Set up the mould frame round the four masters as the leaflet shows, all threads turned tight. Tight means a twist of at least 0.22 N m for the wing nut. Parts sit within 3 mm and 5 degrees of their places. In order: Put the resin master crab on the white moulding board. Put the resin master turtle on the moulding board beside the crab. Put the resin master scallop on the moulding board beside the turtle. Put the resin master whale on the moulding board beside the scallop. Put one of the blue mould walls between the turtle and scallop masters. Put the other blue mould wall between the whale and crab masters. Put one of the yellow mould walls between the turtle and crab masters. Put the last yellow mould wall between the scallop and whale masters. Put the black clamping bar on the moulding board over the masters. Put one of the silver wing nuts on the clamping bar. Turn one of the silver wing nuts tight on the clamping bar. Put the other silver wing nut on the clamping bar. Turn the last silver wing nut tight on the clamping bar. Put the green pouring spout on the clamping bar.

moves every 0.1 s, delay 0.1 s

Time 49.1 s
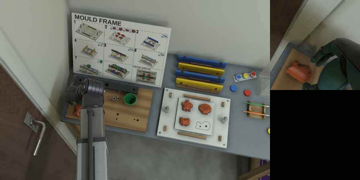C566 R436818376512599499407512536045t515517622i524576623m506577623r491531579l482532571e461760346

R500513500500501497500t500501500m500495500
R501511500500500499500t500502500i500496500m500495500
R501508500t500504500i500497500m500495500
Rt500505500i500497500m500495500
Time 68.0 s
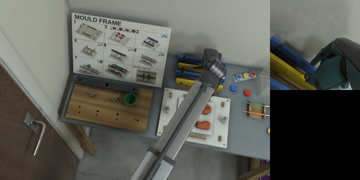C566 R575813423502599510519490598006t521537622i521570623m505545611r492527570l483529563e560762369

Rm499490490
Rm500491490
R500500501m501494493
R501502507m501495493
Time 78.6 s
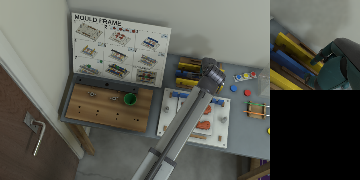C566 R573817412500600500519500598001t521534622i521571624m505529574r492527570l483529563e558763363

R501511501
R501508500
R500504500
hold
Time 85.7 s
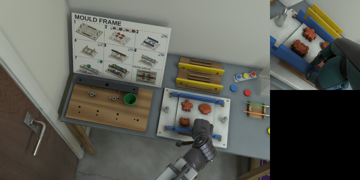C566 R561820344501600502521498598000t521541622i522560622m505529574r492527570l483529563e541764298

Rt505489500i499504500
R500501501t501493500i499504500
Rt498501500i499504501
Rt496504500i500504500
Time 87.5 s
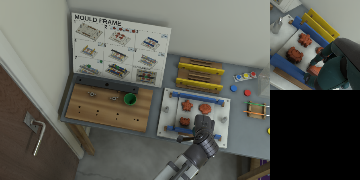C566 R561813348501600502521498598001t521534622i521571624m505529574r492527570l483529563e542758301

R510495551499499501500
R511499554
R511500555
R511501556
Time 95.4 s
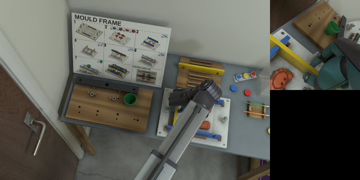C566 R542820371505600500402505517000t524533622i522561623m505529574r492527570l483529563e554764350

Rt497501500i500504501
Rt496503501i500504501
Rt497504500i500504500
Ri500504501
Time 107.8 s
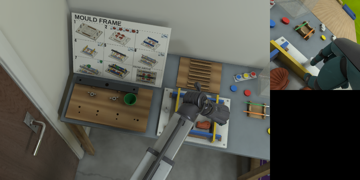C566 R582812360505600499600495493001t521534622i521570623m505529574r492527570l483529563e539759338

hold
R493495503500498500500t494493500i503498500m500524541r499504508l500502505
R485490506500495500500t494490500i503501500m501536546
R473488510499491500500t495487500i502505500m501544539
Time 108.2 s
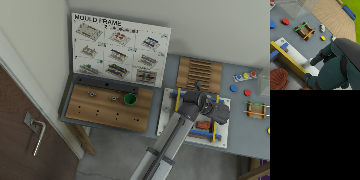C566 R581811360505600499600495494002t520533622i522570623m505530584r492527572l483529564e538758338

R463489514499487501500t498488500i500509500m501528513r500501501l500501502
R454493518499483501500m500518504r500501500l500502503
R450497520500481501500r500501500
R449500520500482501500m500505501l500501502
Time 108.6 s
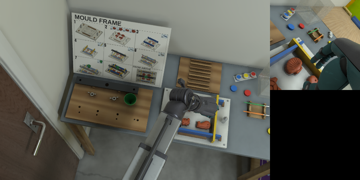C566 R566806366505600499599496513042t515518622i523577623m506573622r491531578l482531568e526754337

R448501520499481501500
R447501520499481502500
R448500520500481502500
R448500520500481502500
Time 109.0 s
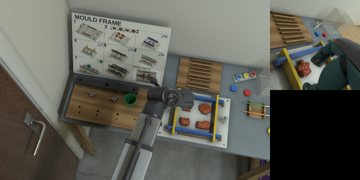C566 R542806374504600499592497540047t515517622i523578623m506578623r491532579l482532570e509754337

R448501520500481502500
R448501520500481502500
R448500520500481501500
R449500521500481501500
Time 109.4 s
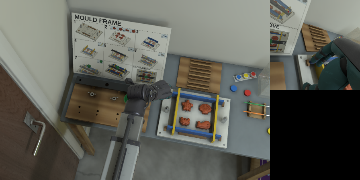C566 R519806382503600499576498565047t515517622i523578623m506578623r491532579l482532570e494753338

R448501521500481502500
R448501520500481502500
R448500520500481502500
R449502520500481502500
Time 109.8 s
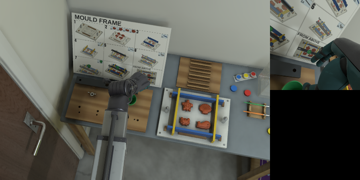C566 R496806391503600499555499584047t515517622i523578623m506578623r491532579l482532570e481753342

R450505520500482502500
R455511519501483502500
R461517516501485502500
R472517511500489501500
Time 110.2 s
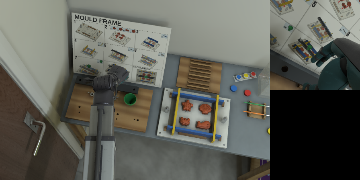C566 R474809399502600500530500595047t515517622i523578623m506578623r491532579l482532570e469755347

R483513507500494501500
R493508504500497501500
hold
hold
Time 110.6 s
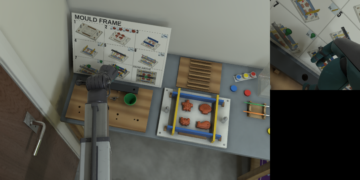C566 R465814402501600499519500598047t515517622i523578623m506578623r491532579l482532570e465760350

hold
hold
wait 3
R501505500
R502510499
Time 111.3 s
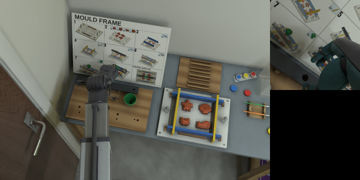C566 R465815402501600500519500598047t515517622i523578623m506578623r491532579l482532570e465760350

R502515499501500501500
R501518499
R501515499
R501509500
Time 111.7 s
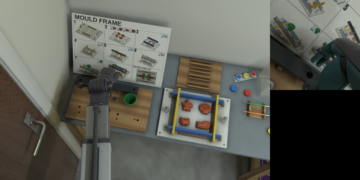C566 R465821402500600500519500598047t515517622i523578623m506578623r491532579l482532570e465765349

R501505500
hold
hold
hold
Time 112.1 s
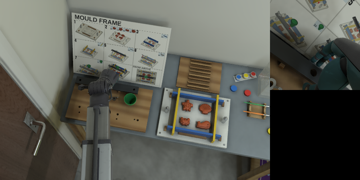C566 R465823402500600501519499598047t515517622i523578623m506578623r491532579l482532570e465767349

Rt502511500i498494500m498493501
hold
Ri499494500m498492501
Rt501505500i499494500m499491500
Rt500505499i500494500m500490499
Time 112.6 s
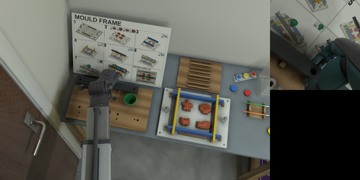C566 R465823402500600501519499598032t516525622i522572623m504572624r491532579l482532570e465767349

Rt500507499i500494500m500489498
Rt500510497i500491499m501489497
Rt500513496i499491499
Rt500515495
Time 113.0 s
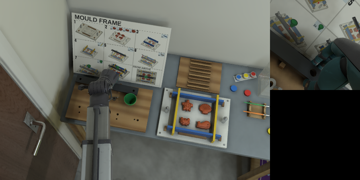C566 R465823402500600501519500598029t517523623i521568623m504567625r491532579l482532570e465767349

Rt500518495m500491497
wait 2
R501497501
R501493500
R502486500
R504479499
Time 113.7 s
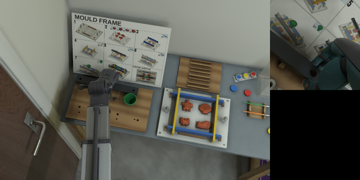C566 R465822402500600500519500598029t516523623i521567623m503567625r491532579l482532570e465766349

R511471496
R520469493
R531473489
R541481486
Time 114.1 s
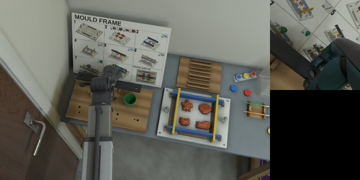C566 R470811400500600501519499598029t516523623i521567623m503567625r491532579l482532570e469757347

R546491484499499499500
R549497483
R550499482
R550500482
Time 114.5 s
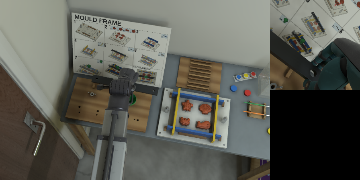C566 R489806393501600500518500598029t516523623i521567623m503567625r491532579l482532570e485752340

R549501482500499499500
R550501482
R551500482
R551500482
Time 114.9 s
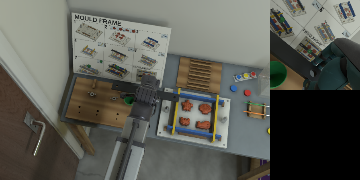C566 R511806385501600500517499598029t516523623i521567623m503567625r491532579l482532570e503753333

R550501482
R550501482500500499500
R549500483
R549500483
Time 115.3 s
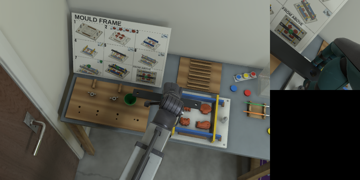C566 R533806377501600501517499599029t516523623i521567623m503567625r491532579l482532570e521753327

R549501482499499499500
R547502483
R539504487
R527507491
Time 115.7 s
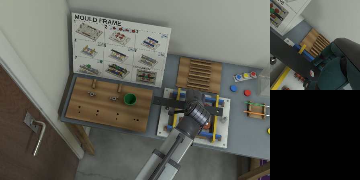C566 R555807369502600500516500599029t516523623i521567623m503567625r491532579l482532570e539753321

R515509495
R506507498
R502504500500500499500
hold
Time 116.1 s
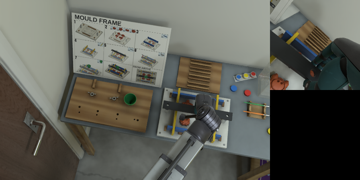C566 R563810366502600500516500599029t516523623i521567623m503567625r491532579l482532570e546756319

hold
hold
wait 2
R499500501
hold
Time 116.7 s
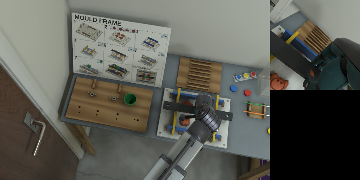C566 R563810366502600500516500599029t516523623i521567623m503567625r491532579l482532570e546756319

hold
hold
R500501499500499501500
R500502498501499502500
R501504499
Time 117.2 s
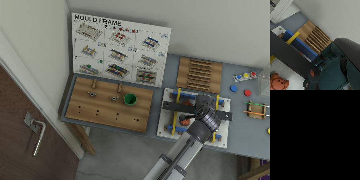C566 R562811366502600500515500599029t516523623i521567623m503567625r491532579l482532570e546757319

R501506501500500501500
R500506502
R500505502
R500504501
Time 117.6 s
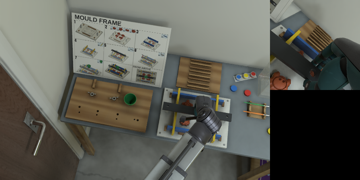C566 R563813366500600501515499599029t516523623i521567623m503567625r491532579l482532570e547759319

R500503499
R500502498
R500502499
R500502501
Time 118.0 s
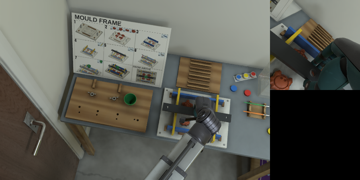C566 R563814366500600501515499599029t516523623i521567623m503567625r491532579l482532570e547760318

R500501503
R500501502
R500502500
R500502499
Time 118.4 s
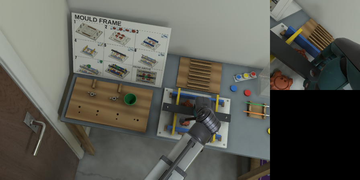C566 R562815366500600501515499599029t516523623i521567623m503567625r491532579l482532570e547761319

R500502500
hold
hold
hold
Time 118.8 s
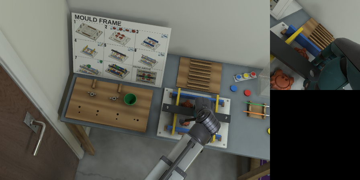C566 R562816366500600501515499599029t516523623i521567623m503567625r491532579l482532570e546761319

Rt499502500i500497500m500495499
Rt499500500i500499500m500501500r500500501
Rt500500499i500501500r500500501
Rt500500499r500500499
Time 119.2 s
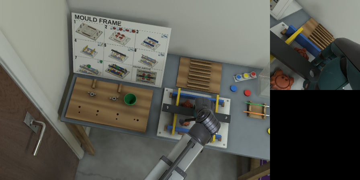C566 R562816366500600501515499599031t516521623i521567623m503567625r491532579l482532570e546761319

Ri500501500m500501500r500500499
Rt500499500i500502500m500501500
Rt500496500i499506499m500505499
Rt500497500i501506500m501506499
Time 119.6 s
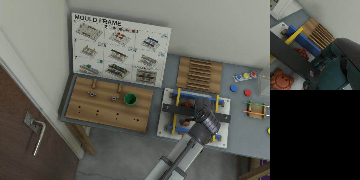C566 R562816366500600501515499599034t516520622i521570624m503569625r491532579l482532570e546761319

R501498501t500501500i502502500m502502499
R501496501t499504500i503498499m502499499
R499491501t499505500i502496499m502497499
R498484501t499505499
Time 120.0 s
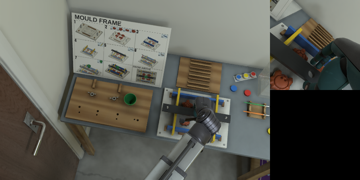C566 R563815366500600501515499599037t515520622i523572623m505572623r491532579l482532570e547760319

R491480502500499500500t500504500
R480481505500497500500
R467486509500496500500t500501500
R456494511499495500500
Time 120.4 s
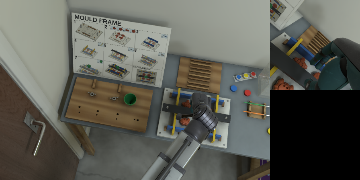C566 R556806367501600501513499599031t515525622i523570623m506571623r491532579l482532570e543754319

R449498512499494500500
R446499513500494501500
R447500513500494501500
R446501513500494501500
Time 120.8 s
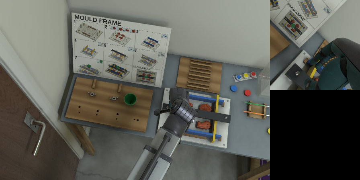C566 R533805372501600500504500600031t515525622i523570623m506571623r491532579l482532570e526752322

R447500513500494501500
R447500513500494501500
R447500513500494501500
R446501513500494501500
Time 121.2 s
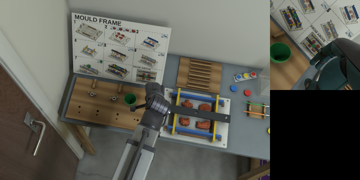C566 R509805378501600500495500600031t515525622i523570623m506571623r491532579l482532570e509752326

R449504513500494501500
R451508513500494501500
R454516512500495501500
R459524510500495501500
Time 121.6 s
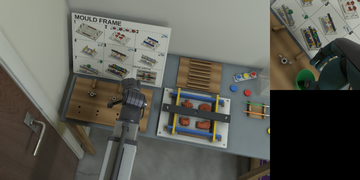C566 R487808383501600499486501599031t515525622i523570623m506571623r491532579l482532570e492753331

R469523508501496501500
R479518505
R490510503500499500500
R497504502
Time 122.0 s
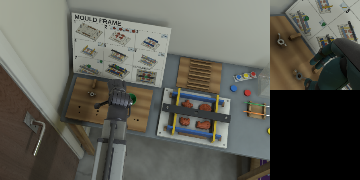C566 R474817385500600500482500598031t515525622i523570623m506571623r491532579l482532570e481761335

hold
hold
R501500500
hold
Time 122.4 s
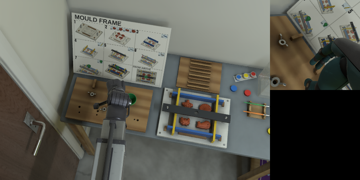C566 R473817386501600500481500598031t515525622i523570623m506571623r491532579l482532570e480761335

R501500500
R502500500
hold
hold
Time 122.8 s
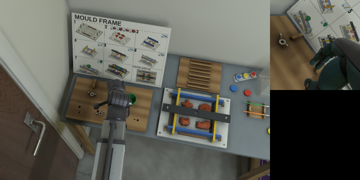C566 R474817385501600500481500598031t515525622i523570623m506571623r491532579l482532570e481761335

R500500500
R498497497500498501500
R495494494500495501500
R490491488500492500500
R486491482500489500500
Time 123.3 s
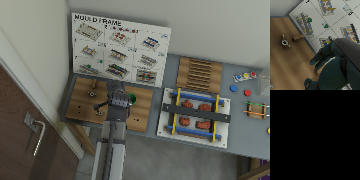C566 R472816384500600500478500597031t515525622i523570623m506571623r491532579l482532570e481760334

R483495478500486500500
R481499477500485500500
R482504478499486501500
R485509480499487501500
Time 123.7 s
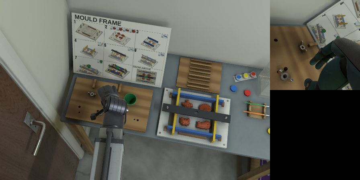C566 R465813375501600501459500591031t515525622i523570623m506571623r491532579l482532570e478758326

R489510486500490501500
R493507492500494501500
R497504496
hold
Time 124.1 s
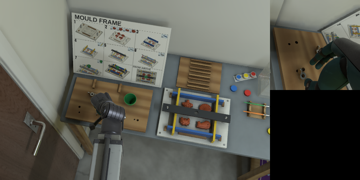C566 R459817368500600501446500584031t515525622i523570623m506571623r491532579l482532570e477761322

R501501501
hold
hold
hold
